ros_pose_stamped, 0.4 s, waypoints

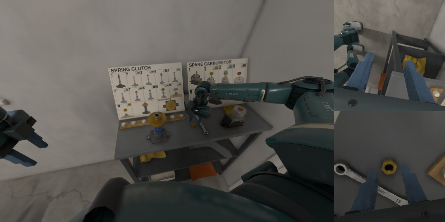R 430 -335 37, 1 1 -100, 79 61 1, 35. L 395 260 196, -1 0 -100, 98 -19 -1, 46. Base. Camera 106 -32 505, 68 -28 -68, -39 -92 0
right_pose: {position: {x: 0.4303, y: -0.3347, z: 0.0373}, orientation: {x: 0.439, y: 0.898, z: 0.006, w: 0.003}}
right_gripper: {position: 0.0354}
left_pose: {position: {x: 0.3951, y: 0.2601, z: 0.1955}, orientation: {x: -0.771, y: -0.637, z: 0.002, w: 0.003}}
left_gripper: {position: 0.0456}
base: {forward: 0.0000, left: 0.0000, turn_left: 0.000}

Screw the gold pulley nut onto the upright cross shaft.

right_pose: {position: {x: 0.4297, y: -0.3337, z: 0.0157}, orientation: {x: 0.438, y: 0.899, z: 0.005, w: 0.003}}
base: {forward: 0.0001, left: -0.0001, turn_left: 0.000}
